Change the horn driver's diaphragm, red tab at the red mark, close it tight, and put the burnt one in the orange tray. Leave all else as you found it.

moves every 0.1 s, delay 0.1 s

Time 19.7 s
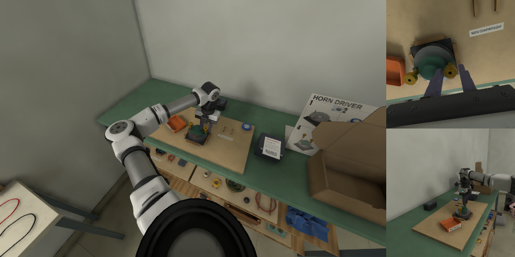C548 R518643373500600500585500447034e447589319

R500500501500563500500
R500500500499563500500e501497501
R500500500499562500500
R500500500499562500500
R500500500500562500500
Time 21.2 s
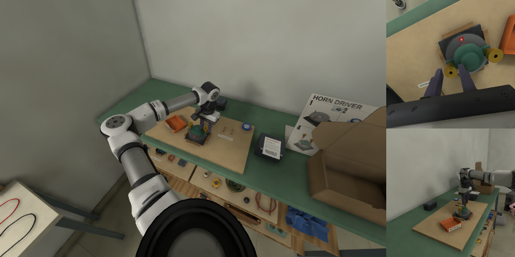C548 R518643373501600500423500564034e446584319

hold
hold
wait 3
R501500500500476500500
R501500500500451500500
R501500500500439500500
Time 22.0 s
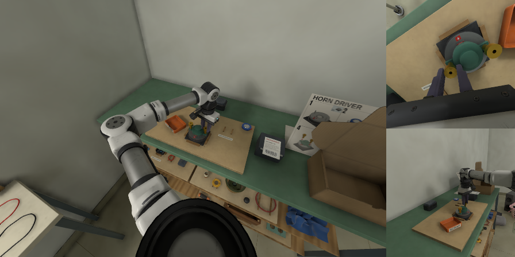C548 R518643374500600500420500559026e446584319

R500500500500438500500e500504500
R500500500500437500500
R501500500500437500500
R501500500501438500500e502505501
R501500500501438500500
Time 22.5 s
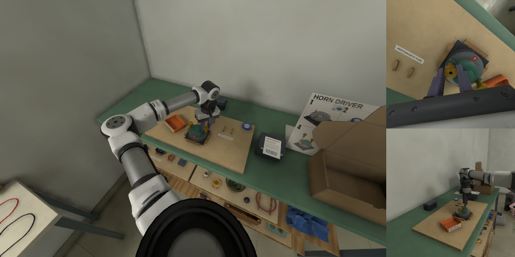C548 R518642373500600500411500455026e447584319

R501500500501438500500
R501500500501438500500
R501500500501437500500
R501500500501437499500e501507500
R501500500501438499500
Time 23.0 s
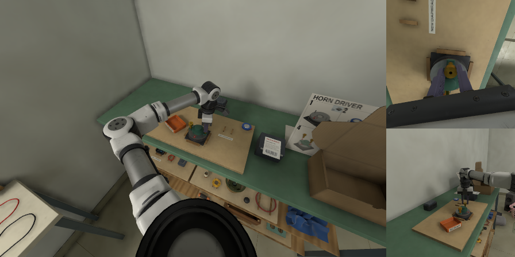C548 R518643374499600500500500400026e447586319

R500500500501438499500
R500500499501438500500
R501500499501437500500
R501500499501437500500e500508499
R501500499501438500500
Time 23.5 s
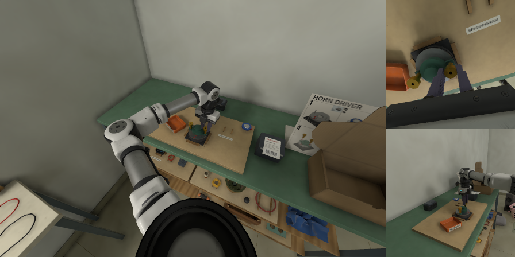C548 R518643373500600500589500455026e447589318

R501500499500438500500
R501500499500438500500
R501500499500438500500e502509500
R501500499500438500500
R501501499500438500500
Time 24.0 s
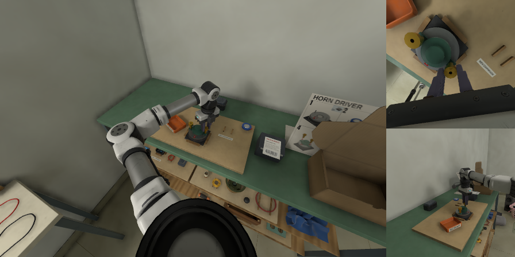C548 R518642374500600500580500560026e447592318

R501501499501437500500
R501501499501437500500
R501501499500442500510e502511499
R501501499500463500508
R501501499500485500500
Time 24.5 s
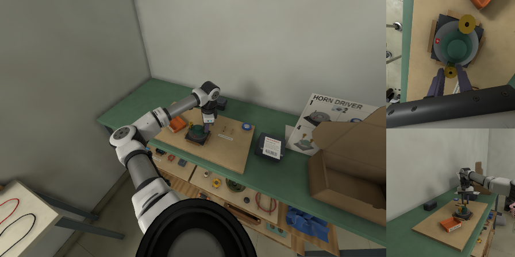C548 R518642374500600500484500599026e448596318

hold
hold
hold
R499499500500504500500
R499499500500525500500
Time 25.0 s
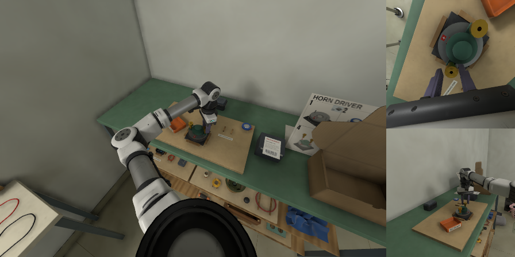C548 R519643373500600500471500596034e449597318

R500500500500547500500
R500500500500559500500
R500500500499562500500
R500500501499563500500e500494501
R500500501499563500500
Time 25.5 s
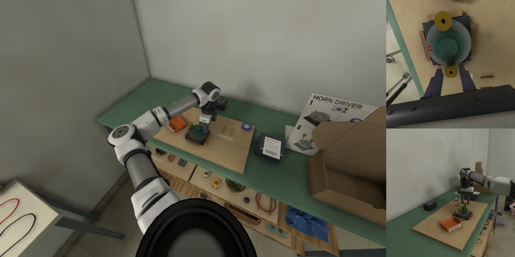C548 R518642373500600500546500589034e448594318

R500500500499562500500
R500500500500562500500
R500500500500562499500
R500500500499562499500e498497499
R500500500499562500500
